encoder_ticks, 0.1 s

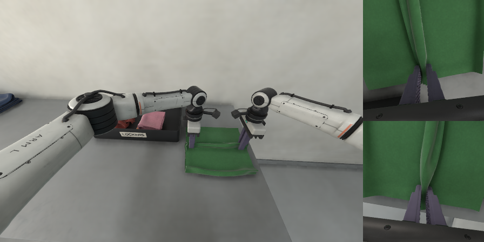R joints 80 38 -88 78 86 -87 -53, 526 -243 24, -7 0 -100, 100 4 -7, 11. L joints 83 3 -95 61 90 -84 -30, 514 -6 24, -6 0 -100, -100 -3 6, 13. Torso joints 337. Base. Head 6 43. Camera 153 8 511, 73 7 -68, 10 -100 0
2957,2484,1043,2934,3022,1060,1447,11,2997,2084,968,2745,3071,1093,1709,13,337,0,0,2048,2112,2537

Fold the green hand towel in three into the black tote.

2970,2492,1051,2949,3026,1046,1454,6,3011,2088,977,2757,3075,1078,1717,6,337,0,0,2048,2114,2536
